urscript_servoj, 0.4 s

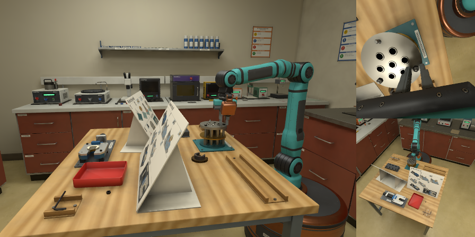R joints -35 -4 102 0 82 -65, 514 313 983, 0 0 -100, -99 -16 0, 21. Base. Camera 587 1414 1262, 15 -96 -23, -99 -15 0
servoj([-0.6049, -0.0777, 1.7805, -0.0001, 1.4367, -1.1303])
rq_move(206)
set_base([0.000, 0.000, 0.0000])

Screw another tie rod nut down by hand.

servoj([-0.6049, -0.0778, 1.7808, -0.0014, 1.4363, -1.2492])
rq_move(255)
